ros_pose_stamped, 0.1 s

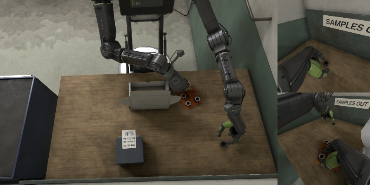R 470 198 879, -23 53 -81, 92 39 -1, 9, tips 16 30 124, 15 64 125, 7 45 63, -10 43 56, -22 42 51. L 750 327 894, 44 -41 -80, -68 -73 0, 22, tips 15 -21 124, 15 -73 126, 6 -44 74, -10 -41 66, -21 -39 59. Base. Camera 888 -31 1774, -39 -3 -92, 2 100 -4
right_pose: {position: {x: 0.4697, y: 0.1985, z: 0.8788}, orientation: {x: -0.526, y: -0.794, z: -0.166, w: 0.257}}
right_gripper: {position: 0.0092}
right_thumb: {thumb_x: 0.0160, thumb_y: 0.0300, thumb_z: 0.1243}
right_index: {index_x: 0.0153, index_y: 0.0636, index_z: 0.1250}
right_middle: {middle_x: 0.0067, middle_y: 0.0447, middle_z: 0.0630}
right_ring: {ring_x: -0.0100, ring_y: 0.0429, ring_z: 0.0558}
right_little: {little_x: -0.0218, little_y: 0.0417, little_z: 0.0506}
left_pose: {position: {x: 0.7501, y: 0.3274, z: 0.8945}, orientation: {x: 0.883, y: -0.347, z: 0.294, w: 0.115}}
left_gripper: {position: 0.0218}
left_thumb: {thumb_x: 0.0154, thumb_y: -0.0214, thumb_z: 0.1243}
left_index: {index_x: 0.0154, index_y: -0.0726, index_z: 0.1256}
left_middle: {middle_x: 0.0064, middle_y: -0.0437, middle_z: 0.0743}
left_ring: {ring_x: -0.0098, ring_y: -0.0405, ring_z: 0.0657}
left_little: {little_x: -0.0210, little_y: -0.0393, little_z: 0.0592}
base: {forward: 0.0000, left: 0.0000, turn_left: 0.000}

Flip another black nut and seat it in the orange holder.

right_pose: {position: {x: 0.4686, y: 0.2022, z: 0.8734}, orientation: {x: -0.523, y: -0.797, z: -0.161, w: 0.255}}
right_gripper: {position: 0.0000}
right_thumb: {thumb_x: 0.0165, thumb_y: 0.0438, thumb_z: 0.1205}
right_index: {index_x: 0.0172, index_y: 0.0507, index_z: 0.1213}
right_middle: {middle_x: 0.0067, middle_y: 0.0442, middle_z: 0.0637}
right_ring: {ring_x: -0.0101, ring_y: 0.0431, ring_z: 0.0557}
right_little: {little_x: -0.0212, little_y: 0.0413, little_z: 0.0509}
left_pose: {position: {x: 0.7504, y: 0.3272, z: 0.8944}, orientation: {x: 0.883, y: -0.346, z: 0.294, w: 0.115}}
left_gripper: {position: 0.0221}
left_thumb: {thumb_x: 0.0155, thumb_y: -0.0206, thumb_z: 0.1243}
left_index: {index_x: 0.0154, index_y: -0.0725, index_z: 0.1256}
left_middle: {middle_x: 0.0064, middle_y: -0.0439, middle_z: 0.0738}
left_ring: {ring_x: -0.0099, ring_y: -0.0406, ring_z: 0.0656}
left_little: {little_x: -0.0213, little_y: -0.0394, little_z: 0.0583}
